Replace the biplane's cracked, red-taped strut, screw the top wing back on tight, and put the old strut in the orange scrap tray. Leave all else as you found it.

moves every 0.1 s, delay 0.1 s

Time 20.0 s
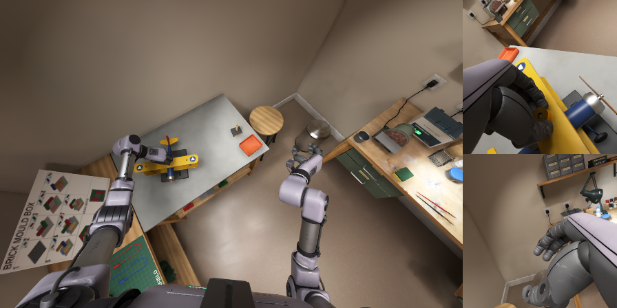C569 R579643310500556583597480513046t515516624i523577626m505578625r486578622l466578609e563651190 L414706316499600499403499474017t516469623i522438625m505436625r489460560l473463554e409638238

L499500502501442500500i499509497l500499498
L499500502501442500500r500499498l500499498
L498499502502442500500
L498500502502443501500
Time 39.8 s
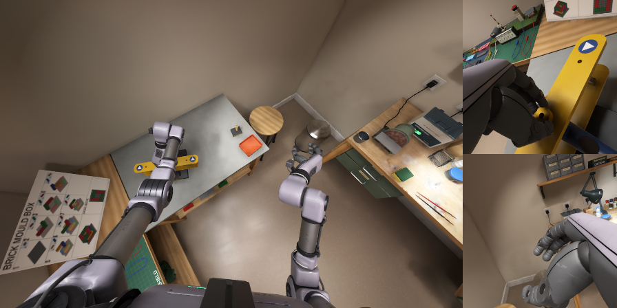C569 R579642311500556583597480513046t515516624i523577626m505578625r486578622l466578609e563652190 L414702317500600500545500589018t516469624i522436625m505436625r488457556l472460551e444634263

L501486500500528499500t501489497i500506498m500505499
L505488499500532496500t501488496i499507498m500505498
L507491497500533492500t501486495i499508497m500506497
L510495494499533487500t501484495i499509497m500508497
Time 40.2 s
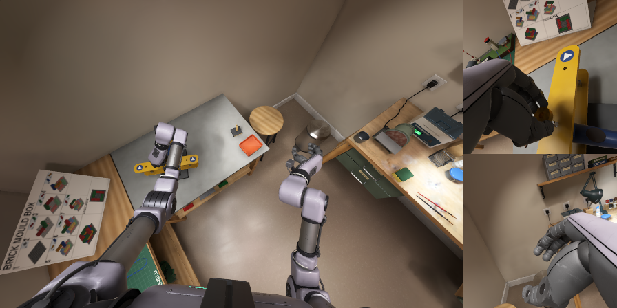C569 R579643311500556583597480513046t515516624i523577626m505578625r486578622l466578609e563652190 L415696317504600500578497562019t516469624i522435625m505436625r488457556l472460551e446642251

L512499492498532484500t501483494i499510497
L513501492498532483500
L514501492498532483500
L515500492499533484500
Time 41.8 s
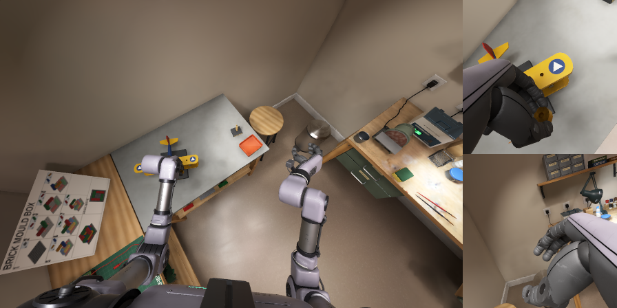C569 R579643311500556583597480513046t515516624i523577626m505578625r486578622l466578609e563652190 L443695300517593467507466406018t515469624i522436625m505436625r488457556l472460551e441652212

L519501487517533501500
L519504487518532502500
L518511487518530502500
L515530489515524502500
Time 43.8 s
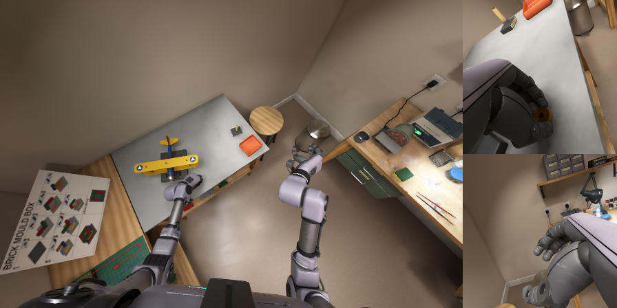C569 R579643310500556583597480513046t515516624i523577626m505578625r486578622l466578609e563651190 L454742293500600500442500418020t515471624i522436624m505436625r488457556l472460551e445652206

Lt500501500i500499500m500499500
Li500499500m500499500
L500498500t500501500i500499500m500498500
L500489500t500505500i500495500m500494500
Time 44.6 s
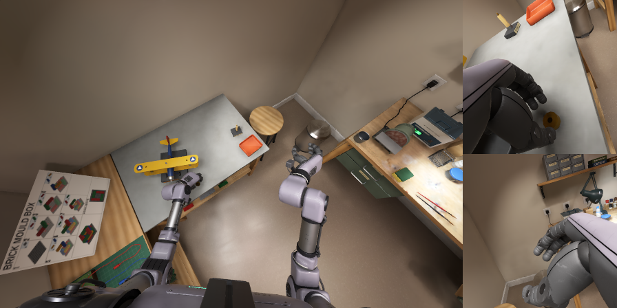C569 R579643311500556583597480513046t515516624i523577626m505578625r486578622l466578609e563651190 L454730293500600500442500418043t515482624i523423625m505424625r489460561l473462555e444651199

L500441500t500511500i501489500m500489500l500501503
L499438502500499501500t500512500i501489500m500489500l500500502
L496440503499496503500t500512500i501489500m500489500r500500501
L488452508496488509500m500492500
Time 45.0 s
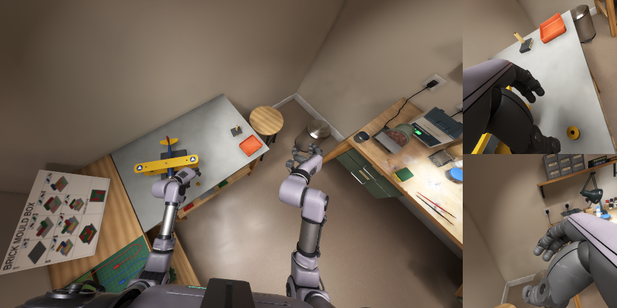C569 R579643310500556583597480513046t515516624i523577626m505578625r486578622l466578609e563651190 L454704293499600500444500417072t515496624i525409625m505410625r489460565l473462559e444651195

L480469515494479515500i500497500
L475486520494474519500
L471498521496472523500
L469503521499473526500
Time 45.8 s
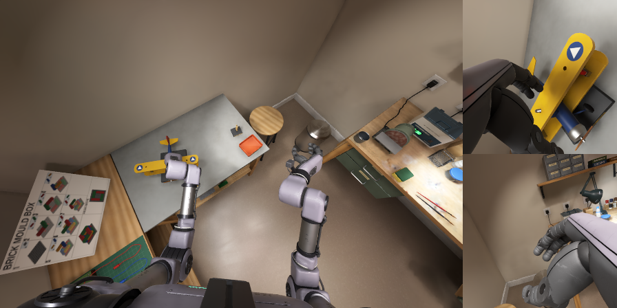C569 R579642311500556583597480513046t515516624i523577626m505578625r486578622l466578609e563652190 L428694308447582480515486402084t515503624i525404625m505404625r489460566l473462560e460651216

L466514523513494529500
L477519515509499519500
L490522507504501509500
L496516502
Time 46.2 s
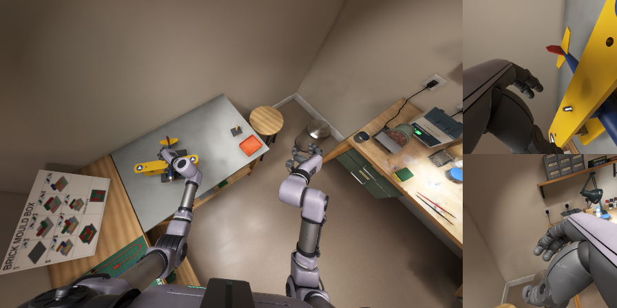C569 R579643310500556583597480513046t515516624i523577626m505578625r486578622l466578609e563652190 L415699316424563485525508403084t515503624i525404625m505404625r489460566l473462560e454651222

hold
hold
L500500500500500500500
L500501500t500497500i500503500m500501500
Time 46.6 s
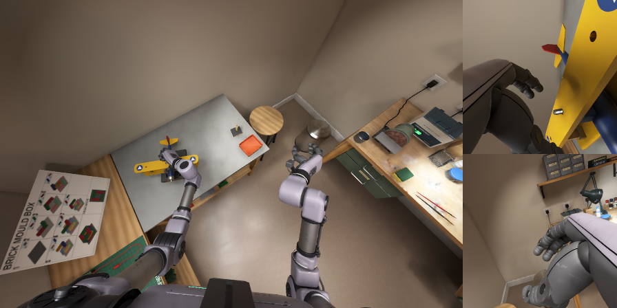C569 R579643310500556583597480513046t515516624i523577626m505578625r486578622l466578609e563652190 L415702317422562486524509403084t515503624i525404625m505404625r489460566l473462560e453651222

L500505501t500494500i499506500m500505500
L500509501t500491500i499509500m500508500
L500512500t500490500i499510500m500510500
L500513500t500489500i499510500m500511500
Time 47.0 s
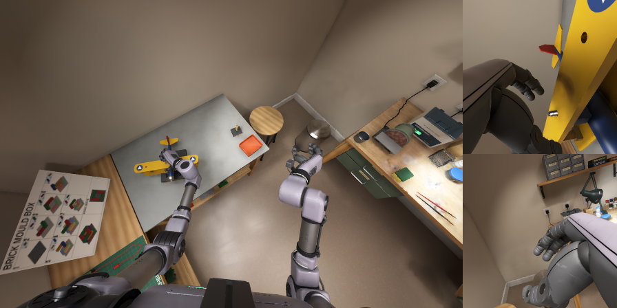C569 R579643310500556583597480513046t515516624i523577626m505578625r486578622l466578609e563652190 L415705317422561486524509403066t515494624i524413625m505412625r489460566l473462560e453651224

L500512500t500489500i499510500m500511500
L500508500t500489500i499510500m500511500
Lt500495500i500501500m500505500
Lt501503500i500499500m500505500
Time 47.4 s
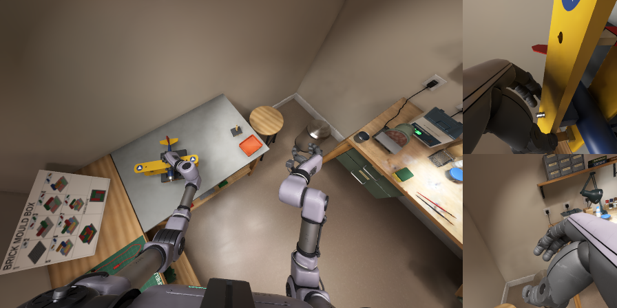C569 R579643310500556583597480513046t515516624i523577626m505578625r486578622l466578609e563651190 L415709317422561486524509403048t514485624i523420626m505424625r489460566l473462560e453651225

L500501500t501498500i500503500m500501500
Lt501491499i499507499m500504498r500500498l500500498
Lt501483498i499510499m500506498r500500497
L500499500t501483497m500506498r500500497l500500497
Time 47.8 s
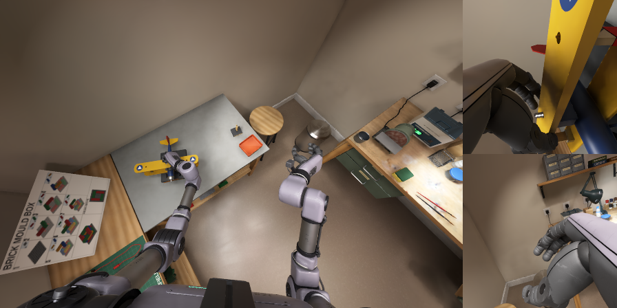C569 R579643310500556583597480513046t515516624i523577626m505578625r486578622l466578609e563652190 L415709317422561486524509403044t514484624i523420625m505429624r489460564l473462558e453651225

L500496500t502483497i499512499m500506499r500500497
L500493501i499514498r500500497l500500498
L500492501r500500497l500500498
L500491501r500499497l500500498
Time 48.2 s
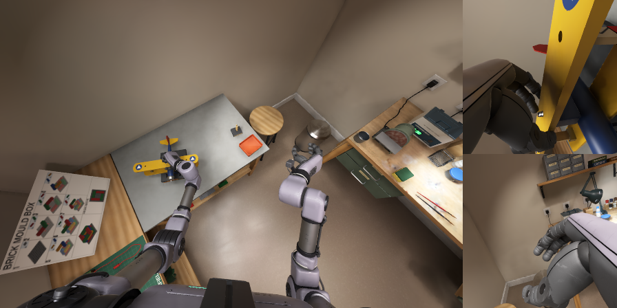C569 R579643310500556583597480513046t515516624i523577626m505578625r486578622l466578609e563651190 L415707317422562486524509403040t514483624i523420626m505435623r489460560l473462555e453651224

L500493501
L500496501r500499498l500499498
L500498501500496500500
L499499502500490500500r500499498l500499498
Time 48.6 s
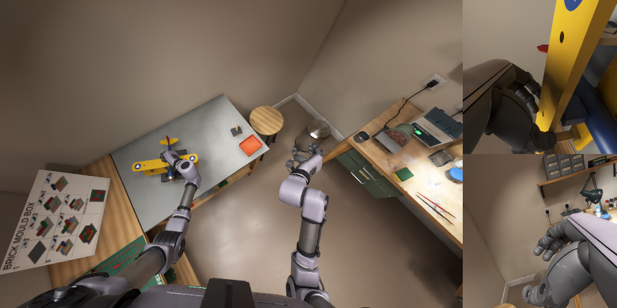C569 R579643310500556583597480513046t515516624i523577626m505578625r486578622l466578609e563651190 L415705317423562484527509404040t514483624i523420625m505435623r488459557l473461553e453651225

L499500503500484500500
L499499503500481500500
L499499504500479500500r500499499l500499499
L499500504500478500500
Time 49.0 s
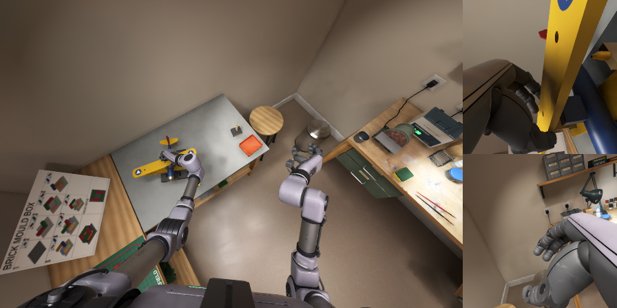C569 R579643310500556583597480513046t515516624i523577626m505578625r486578622l466578609e563651190 L415705317430562465551509414040t514483624i523420625m505435623r488458556l472461552e456647238

L499499504500478500500
L498499503500479500500
L498499503500482500500
L499500502500486500500
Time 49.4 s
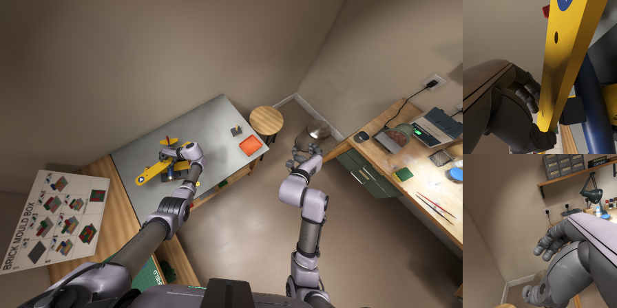C569 R579642310500556583597480513046t515516624i523577626m505578625r486578622l466578609e563651190 L415705317443562445574509434041t514483624i523421625m505435623r488457555l472460551e457639256

L499504502
L499508501500498500500
L499509500t504483497
L499507501
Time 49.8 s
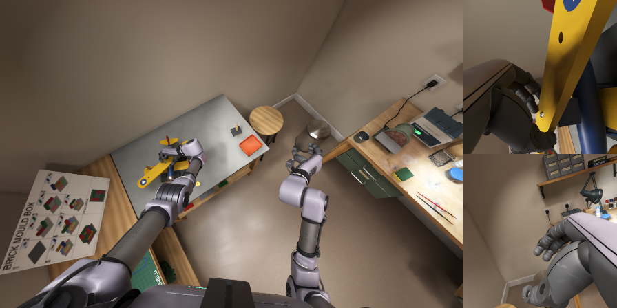C569 R579643310500556583597480513046t515516624i523577626m505578625r486578622l466578609e563651190 L415708317447561442578509439041t514484624i523421625m505435623r488457555l472460551e457633264

L499504501
hold
hold
hold
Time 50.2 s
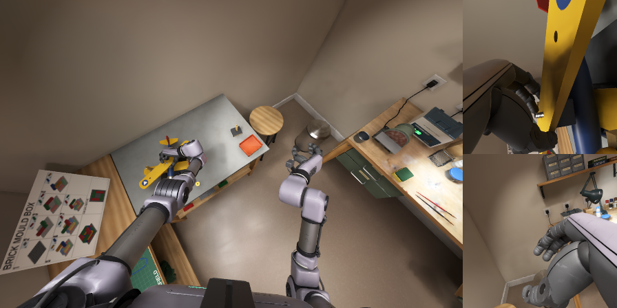C569 R579643310500556583597480513046t515516624i523577626m505578625r486578622l466578609e563652190 L415709317447561442578509438041t515484624i523421625m505435623r488457555l472460551e457632266

R504505498499506503500 Lt501491499i499507499
R509511496498513506500 Lt500499500i500500501
R514517495497520509500 Lt500501500i500499500m500499500
R518520493496525511500
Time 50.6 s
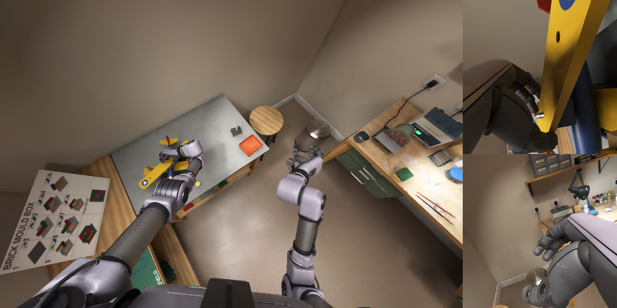C569 R583647309510558581599488497046t515516624i523577626m505578625r486578622l466578609e557652193 L415709317447562442578509438043t515486624i524420626m505435623r488457555l472460551e457632266

R520523492496528511500 L500500500t501500500i500499500m500498500
R521524492497530510500 L500499500t501500500i500498500m500498500
R521524492499532508500 L500490500t500504500i500495500m500494501r500500501
R521524492500532505500 L501479500499501499500t499507500i501492500m500486502r500502505l500501504
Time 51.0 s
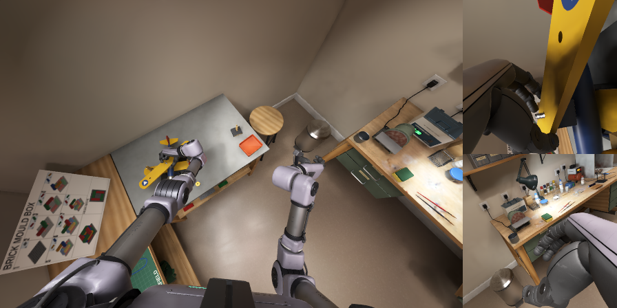C569 R593657305534564569589502455046t515516624i523577626m505578625r486578622l465578609e552652204 L415707318447562442578509438048t516488624i524417626m505431623r488457556l472460551e457634263

R519522493500529503500 L504471500497504495500t499510500i501490500m500481502r500503506
R517519494501526501500 L507465500495506492500t500506500m500485501r500502507l500501505
R514516495501522500500 L511466501492511486500i500498500m500491500r500501505l500501504
R510512496501517500500 L516471502489516480500i500501500r500500504l500501504
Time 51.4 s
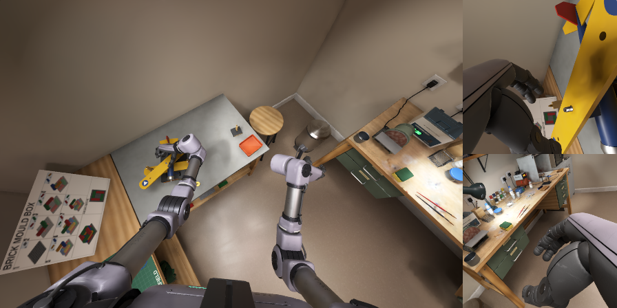C569 R601666301556564553565505425046t515516624i523577626m505578625r486578622l466578609e555651215 L418694318450564443572494431071t515496624i525408626m505412625r489460564l473462557e458642250

R507507498500511500500 L520474502488520478500i500502500
R503503500 L521475502489523478500i500502500
L521476502491526479500i500502500
L521477502494528481500
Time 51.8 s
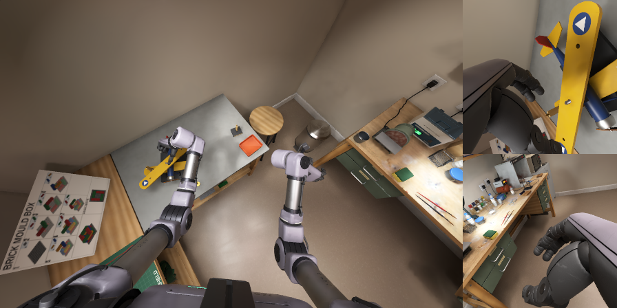C569 R603668301561564547558505419046t515516624i523577626m505578625r486578622l466578609e556650218 L427683319453572448538464415070t515496624i524410626m505411625r489460566l473462559e459645244

L521479501498530483500
L520480500501531486500
L519481499503532488500
L519482499505533490500
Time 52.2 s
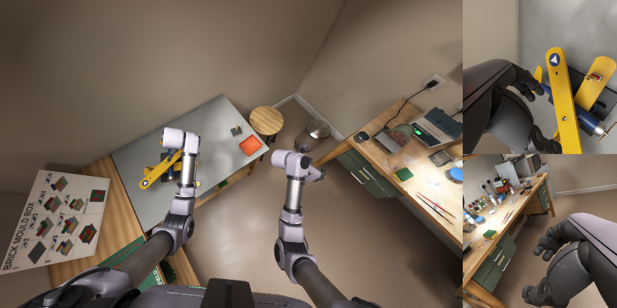C569 R603668301561564547558505419046t515516624i523577626m505578625r486578622l465578609e556650218 L436675320451582471487461409070t515496624i524411626m505411625r489460566l473462559e461647237

L518483499508533492500
L518485498511531494500
L517487498514531497500
L517489497515531499500
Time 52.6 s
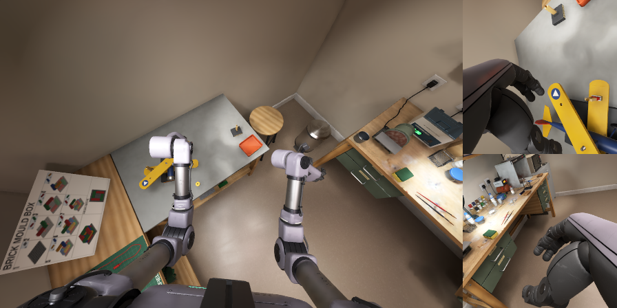C569 R603668301561564547558505419046t515516624i523577626m505578625r486578622l466578609e556650218 L444668321453588509442477421070t515496624i524411626m505411625r489460566l473462559e461650227

L516490497517530500500
L515490498519529500500
L514492498519527501500
L513493499518525502500
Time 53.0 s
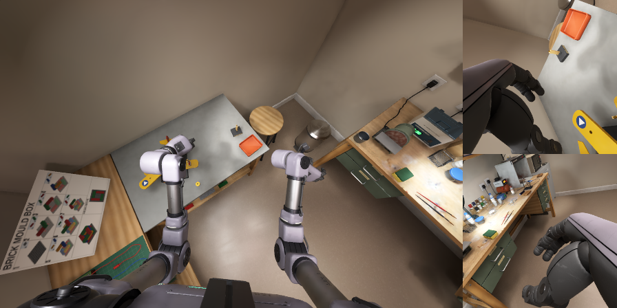C569 R603668301561564547558505419046t515516624i523577626m505578625r486578622l466578609e556650218 L451663321466579551414494450070t515496624i524411626m505411625r489460566l473462559e456652214

L511495499515521501500
L508496499512517501500
L504498500508510501500
hold
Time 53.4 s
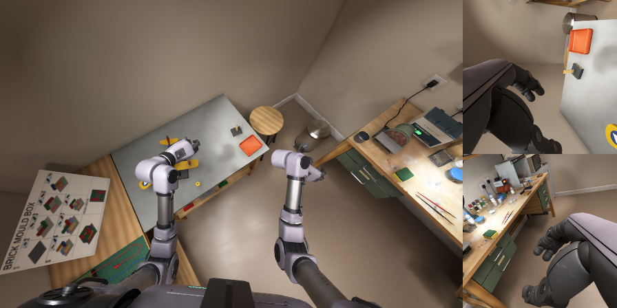C569 R603668301561564547558505419046t515516624i523577626m505578625r486578622l466578609e556650218 L456660322479567571404499472070t515496624i524411626m505411625r489460566l473462559e448652208

hold
hold
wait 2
B500500501
B500501505
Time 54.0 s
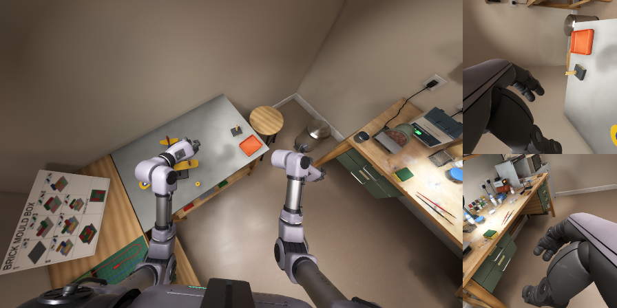C569 R603668301561564547558505419046t515516624i523577626m505578625r486578622l466578609e556650218 L455660322480567572404500473070t515496624i524411626m505411625r489460566l473462559e447652208

B499502513
B499503523
B498503532
B497504541
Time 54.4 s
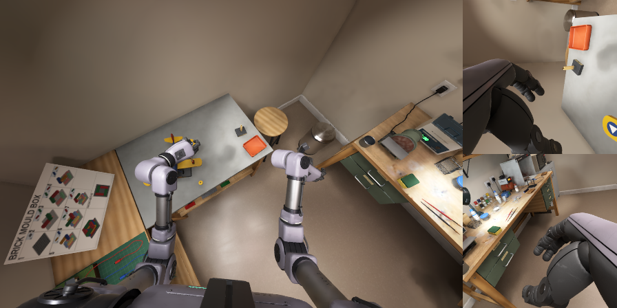C569 R591665302559564549560505420046t515516624i523577626m505578625r486578622l466578609e547648218 L443658319477567571405500470070t515496624i524411626m505411625r489460566l473462559e438650204

B496505548
B496506554
B496507561
B496507567
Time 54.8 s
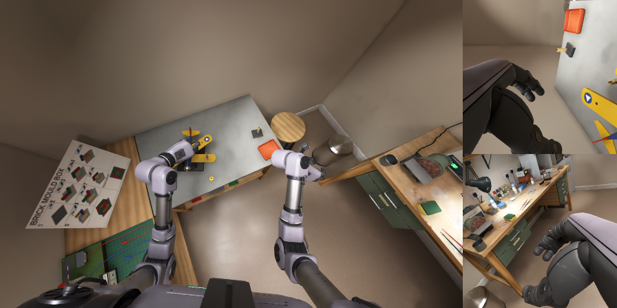C569 R591666305559564550561505421046t515516624i523577626m505578625r486578622l465578609e548648220 L442658319477567571405500469070t515496624i524411626m505411625r489460566l473462559e439650205

L500500500500500500500 B495508573
B494508575
B494509578
B494509581
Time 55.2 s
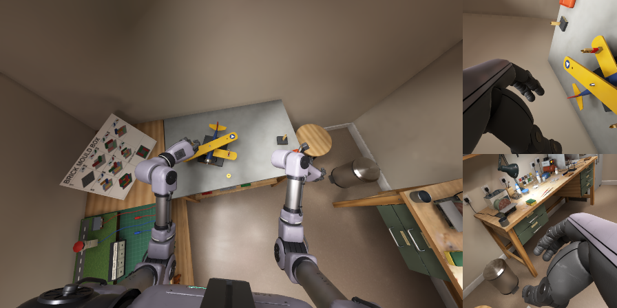C569 R593669306558564551563505422046t515516624i523577626m505578625r486578622l466578609e552651221 L445661318476567570406500467070t515496624i524411626m505411625r489460566l473462559e443653203

B494509584
B494509582
B494508580
B495508578
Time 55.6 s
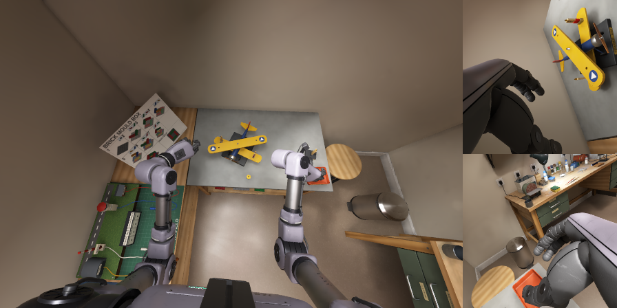C569 R591667307558564551563505422046t515516624i523577626m505578625r486578622l466578609e550650222 L443660319476567570406500467070t515496624i524411626m505411625r489460566l473462559e441651205

B495508576
B495508570
B495507566
B496506559
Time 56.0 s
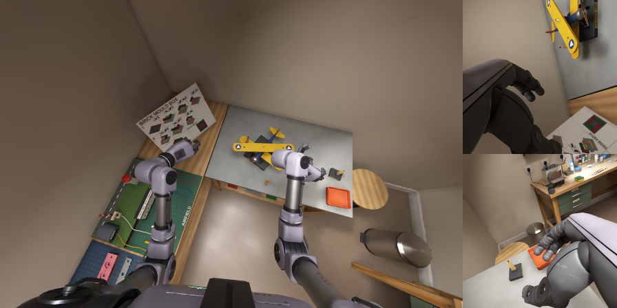C569 R587669306558564550562505422046t515516624i523577626m505578625r486578622l465578609e545652221 L439662319476567570405500468070t515496624i524411626m505411625r489460566l473462559e436654205

B496506554
B497505545
B498504537
B498503529
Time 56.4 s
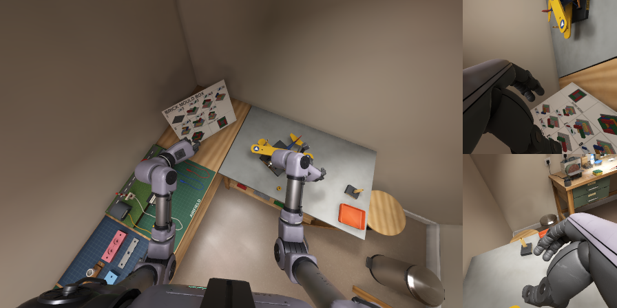C569 R591669304559564549561505421046t515516624i523577626m505578625r486578622l466578609e547651219 L442661319477567571405500470070t515496624i524411626m505411625r489460566l473462559e438653205

B498502521
B499501511
hold
hold
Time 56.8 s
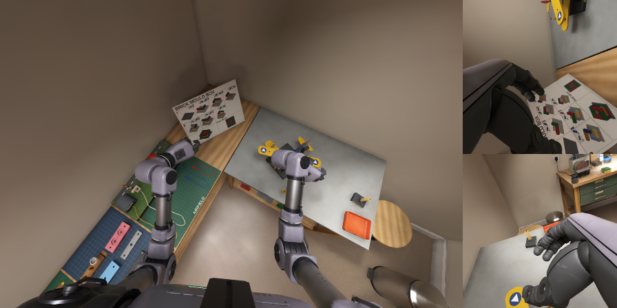C569 R598665300561564547558505418046t515516624i523577626m505578625r486578622l466578609e551648218 L450658322480567572404500473070t515496624i524411626m505411625r489460566l473462559e441649208

hold
hold
hold
R500510500
R500521500499500500500
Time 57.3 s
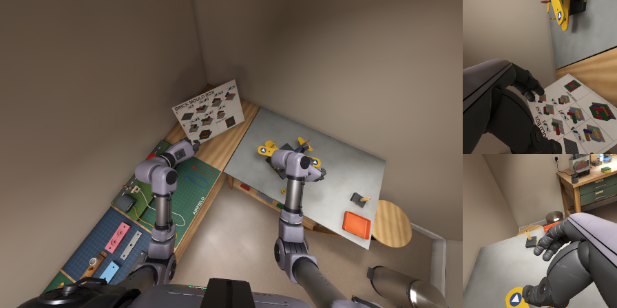C569 R598665300561564547558505418046t515516624i523577626m505578625r486578622l466578609e551648217 L450658322480567572404500473070t515496624i524411626m505411625r489460566l473462559e441649208

R500531500498499500500
R499536500498499500500
R499540499498499500500
R499542499498499500500
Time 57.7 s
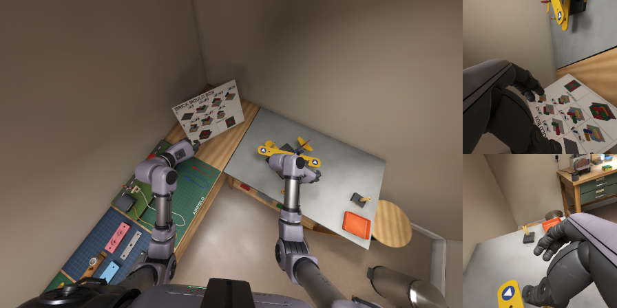C569 R598680300561565546558503419046t515516624i523577626m505578625r486578622l466578609e551648217 L450658322480567572404500473070t515496624i524411626m505411625r489460566l473462559e441649208

R500541499498499501500
R499538500498499501500
R499529500498499500500
R499522500
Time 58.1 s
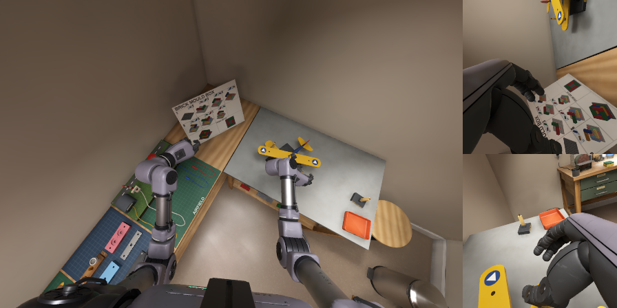C569 R597697300560566545559501419046t515516624i523577626m505578625r486578622l466578609e552647220 L450658322480567572404500473070t515496624i524411626m505411625r489460566l473462559e441649208

R500511500499499501500
hold
hold
hold
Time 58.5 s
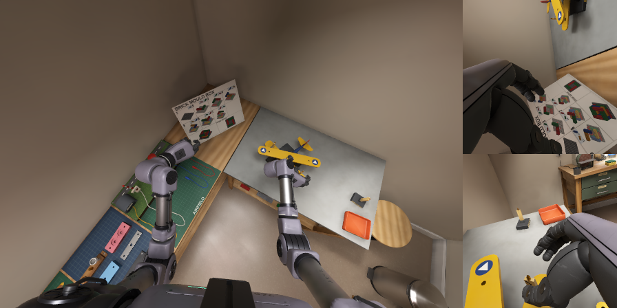C569 R597701300559567545560500420046t515516624i523577626m505578625r486578622l465578609e553647221 L450658322480567572404500473070t515496624i524411626m505411625r489460566l473462559e441649208

R502505502t500503500i500496500m500497500r500496500l501497500
R504511503t500504500i499495500m500495500r500495500l501495500
R506515505t500504500i499494500m500495500r500495500
R507517505t500504500i499494500m500495500r500495500l501495500
